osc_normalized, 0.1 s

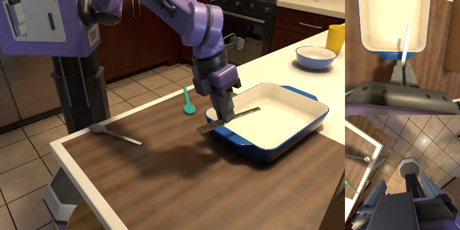R 416 80 1190, 0 0 -100, 0 -100 0, 94. L 539 642 1045, -2 31 -95, 79 59 18, 10. Camera 1085 581 1398, -83 -9 -55, -10 99 -1

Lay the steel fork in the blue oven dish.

[0.000, 0.000, 0.000, 0.000, 0.000, 0.000, -1.00, -0.124, 0.083, -0.015, 0.001, 0.001, 0.094, 0.87]
